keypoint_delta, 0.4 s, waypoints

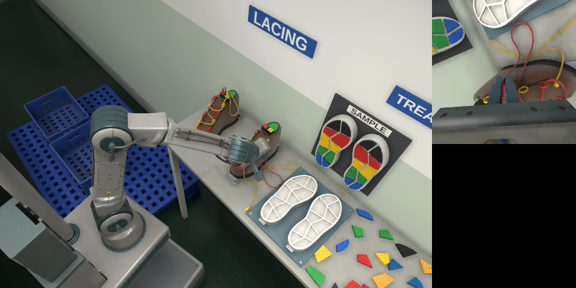R 169 903 641, 50 75 44, -73 64 -24, 7. Camera 1034, 0 79 61, 100 0 0

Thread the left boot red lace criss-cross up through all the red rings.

R495499509494504499504495502
